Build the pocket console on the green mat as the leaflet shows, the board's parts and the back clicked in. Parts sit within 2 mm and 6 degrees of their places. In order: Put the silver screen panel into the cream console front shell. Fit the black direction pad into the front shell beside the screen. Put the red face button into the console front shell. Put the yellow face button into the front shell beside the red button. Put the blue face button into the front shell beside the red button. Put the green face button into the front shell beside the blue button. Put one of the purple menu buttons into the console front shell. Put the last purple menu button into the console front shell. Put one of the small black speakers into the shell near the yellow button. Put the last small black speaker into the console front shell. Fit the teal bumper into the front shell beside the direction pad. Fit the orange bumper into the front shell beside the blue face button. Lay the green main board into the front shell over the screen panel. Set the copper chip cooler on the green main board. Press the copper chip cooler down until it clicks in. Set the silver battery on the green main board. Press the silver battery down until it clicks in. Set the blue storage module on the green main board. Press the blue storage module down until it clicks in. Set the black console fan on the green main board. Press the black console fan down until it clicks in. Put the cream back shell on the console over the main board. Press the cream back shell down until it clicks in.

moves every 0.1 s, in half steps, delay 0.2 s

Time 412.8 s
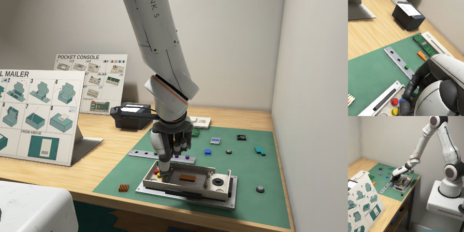C522 R490595391498600497497503600000t525551654i526583657m509561600r486558589l469556581e468436329

R499490498m499500503l501500502
R499476498r500500502
R495470515502492499500
R487476544504480499500l500499501
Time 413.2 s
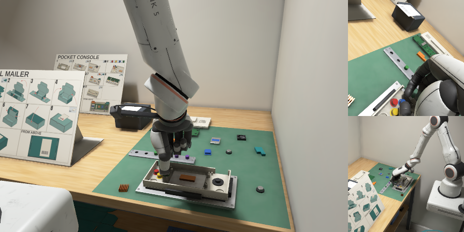C522 R490594390498600497497503600002t524550654i526584657m509561604r486558593l470556584e468436329

R480490568504472499500
R477500582506466500500
R477504582508466499500
R478504575508470499500
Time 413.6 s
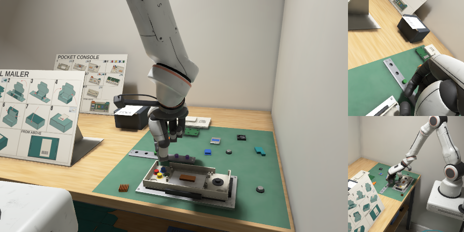C522 R486590402499600499481501598002t524550654i526585657m508561605r486557594l469555585e465435330

R485502553506478500500
R494500522
R499498503503498501500
hold
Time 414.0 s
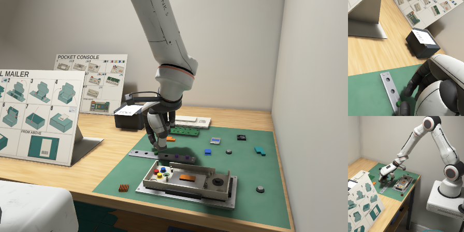C522 R482591416500600502462498592002t524550654i526585657m508561605r486557594l469555585e466442339

hold
R499518498
R499534498
R499532498
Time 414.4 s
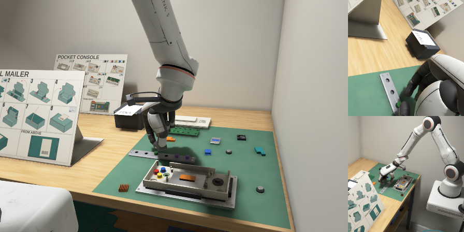C522 R482592416500600503461497592002t524550654i526585657m508561605r486557594l469555585e467443340

R499518498
R499508498
R499502498
hold
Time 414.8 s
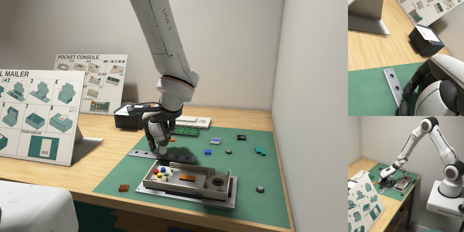C522 R482598416500600503461497592002t524550654i526585657m508561605r486557594l469555585e469446343

hold
Rt500504501i500495500
hold
Rt500504500i500495500
Rt500499499i500499499
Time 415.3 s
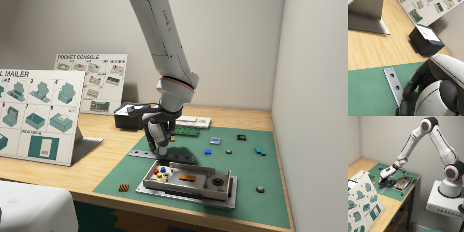C522 R482598416500600503461497592000t524552655i526582657m508561605r486557594l469555585e469446343

Rt500500499i500498499m500501499r500500498l501501498
Rm500501497r500500497l501501497
Rt500501500i500498499m500500496r500500496l501501497
R499496498m500500497l500500498
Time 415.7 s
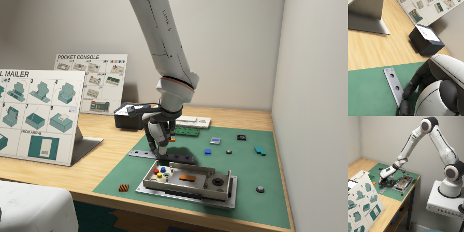C522 R482598416500600503461497592000t524552654i526581657m509562603r486558592l470556583e469446343

hold
R499496498t500502499m500500499r500500499l500500499
R499494498
hold
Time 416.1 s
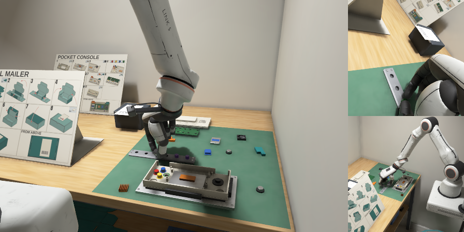C522 R482597416500600503462497592000t524552655i526580656m509562600r486557590l470556581e469446343

R499494498
R499494498
R499488498
R499478498
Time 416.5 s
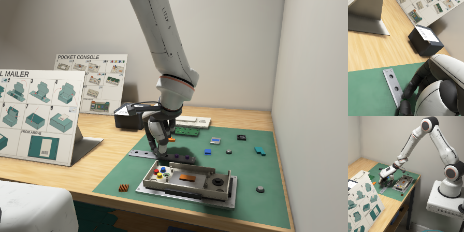C522 R482596417500600503461497592000t524552655i526580656m509562600r486557589l470556580e469446342

R502466488503494501500
R508460471503486501500
R516466448503478503500
R522478427505472502500
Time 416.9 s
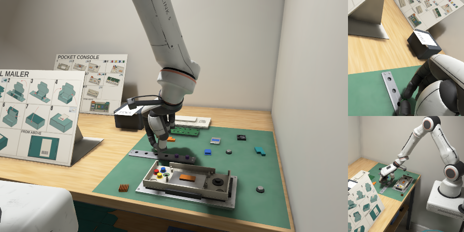C522 R483590414500600504457496590000t524552655i526580656m509562600r486557589l470556580e468442338

R525490412506468504500
R527496405506468504500
R524506415503470503500
R521514427501472504500
